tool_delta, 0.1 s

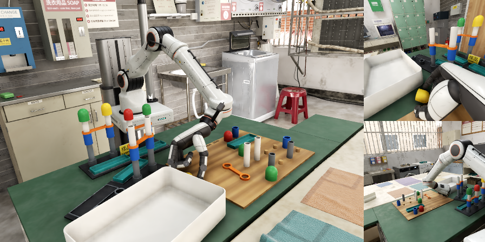R -5 469 755, 0 77 -64, -100 0 0, 34, tips 22 28 177, 22 105 178, 9 62 105, -14 57 94, -30 56 85. Base. Camera 1317, -2 34 94, 100 6 0

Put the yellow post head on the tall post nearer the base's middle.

R499501501500500500489t500509500i500491500m500500500r500500500l501500500 B500500500
